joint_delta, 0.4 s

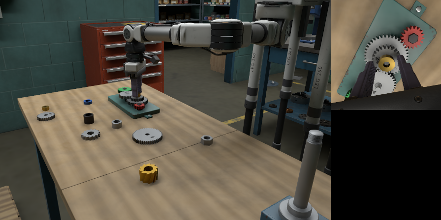R joints -22 94 93 99 -93 -87 149, 701 -236 70, 0 1 -100, 72 70 1, 39. Torso joints 612. Base. Camera 1177 698 416, -51 -78 -38, -84 55 0

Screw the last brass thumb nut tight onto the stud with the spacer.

R506512495485485495383504 T504 B500500500
